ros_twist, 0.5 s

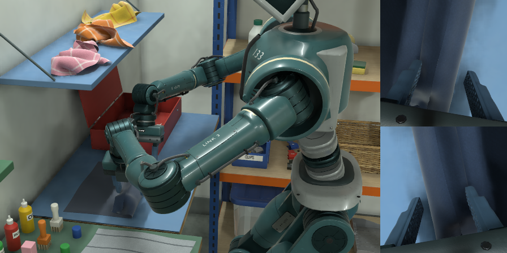R 443 -27 45, 0 31 -95, 100 1 0, 56. L 441 100 45, 1 -31 -95, -100 -1 -1, 56. Base. Camera 58 1268 799, 17 -89 -42, -98 -19 0

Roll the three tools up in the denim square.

right_twist: {linear: {x: 0.001, y: 0.000, z: -0.047}, angular: {x: 0.00, y: 0.00, z: 0.00}}
right_gripper: {position: 0.056}
left_twist: {linear: {x: 0.000, y: 0.000, z: -0.047}, angular: {x: 0.00, y: 0.00, z: 0.00}}
left_gripper: {position: 0.056}
cmd_vel: {linear: {x: 0.000, y: 0.000}, angular: {z: 0.000}}
